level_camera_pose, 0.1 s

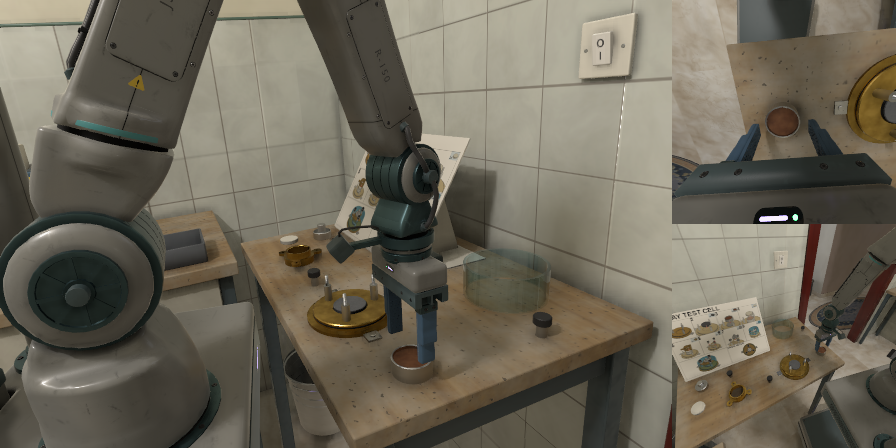R 70 320 495, -1 100 0, -37 0 93, 68. Base. Camera 372, -3 30 96, 100 9 0
R518580374499600500463500593068 B500500500

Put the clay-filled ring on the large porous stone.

R518582373499600500463500593068
